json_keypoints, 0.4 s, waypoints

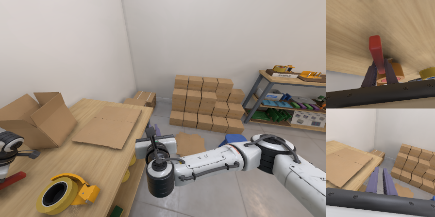R 487 73 207, 90 21 -39, 23 -97 0, 14. L 247 724 35, -44 47 -77, -74 -67 1, 22. Base. Camera 156 7 589, 78 5 -63, 7 -100 0
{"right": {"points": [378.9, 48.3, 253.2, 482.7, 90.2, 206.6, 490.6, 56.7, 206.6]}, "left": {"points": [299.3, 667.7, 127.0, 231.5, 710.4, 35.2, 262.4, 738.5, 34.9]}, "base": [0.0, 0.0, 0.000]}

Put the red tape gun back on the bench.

{"right": {"points": [378.7, 47.7, 253.0, 482.5, 89.7, 206.4, 490.3, 56.2, 206.5]}, "left": {"points": [300.2, 666.3, 115.2, 239.6, 717.0, 24.3, 254.4, 730.4, 24.1]}, "base": [-0.1, 0.0, 0.000]}
